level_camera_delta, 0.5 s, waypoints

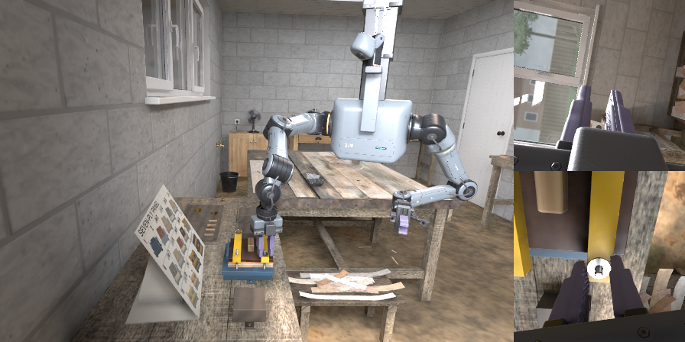R 40 497 913, 0 100 1, 96 0 29, 25. L 551 458 1042, -39 1 -92, 0 100 1, 20. Base. Camera 597, 1 24 97, 100 -3 0

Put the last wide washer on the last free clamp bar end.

R498482505499500500515 L499500500 B500500500
